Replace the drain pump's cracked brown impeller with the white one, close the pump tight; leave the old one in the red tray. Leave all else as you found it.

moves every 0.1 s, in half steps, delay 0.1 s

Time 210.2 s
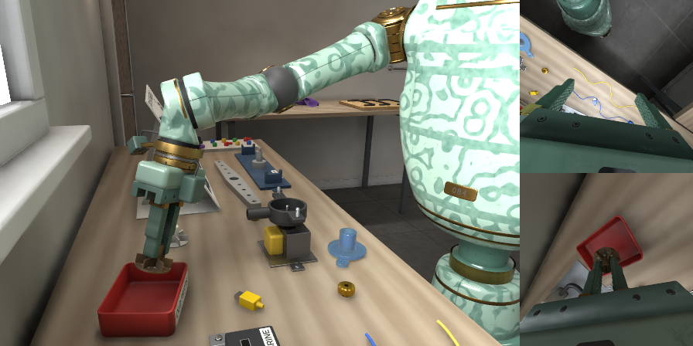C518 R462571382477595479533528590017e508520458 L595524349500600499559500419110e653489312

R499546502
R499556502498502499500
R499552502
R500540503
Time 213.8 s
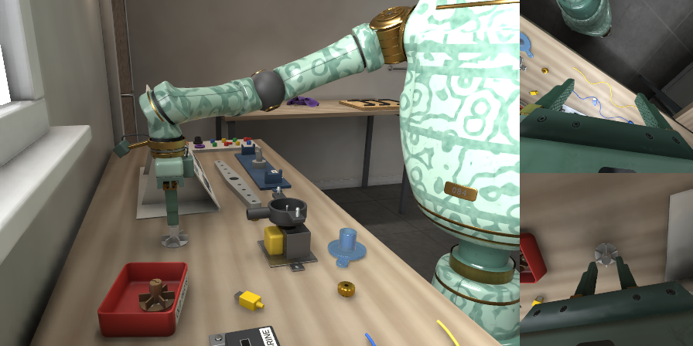C518 R457583432500600499477501597034e504525488 L595524349500600499559499419110e653489312

R502534501
R502516501
hold
R502500501
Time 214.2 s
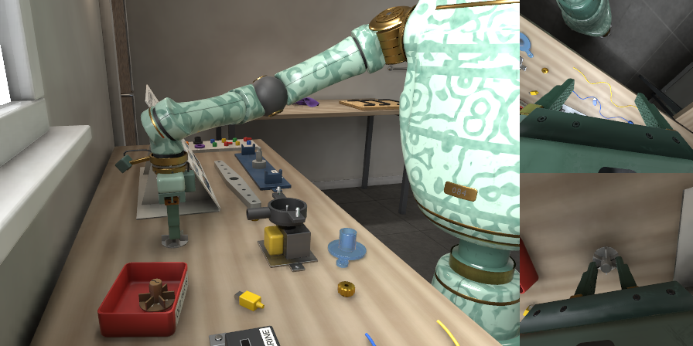C518 R457587432500600499477501597034e505527487 L595523349500600499559499419110e653489312

hold
R500500500502500501466
R500498500
R500498500500500500500
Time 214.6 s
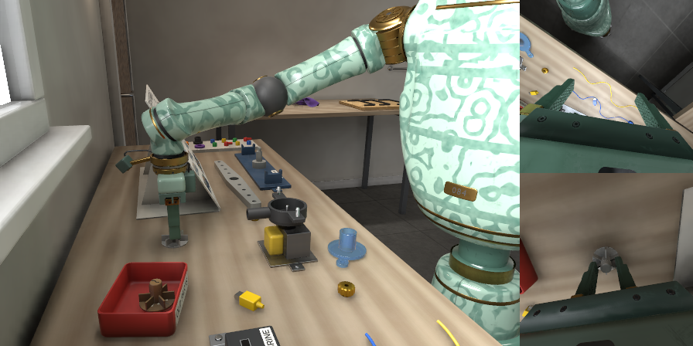C518 R457588432500600500477500597017e505527487 L595524349500600499559499419110e653489312

hold
hold
hold
R506478499e492486509
R514454499
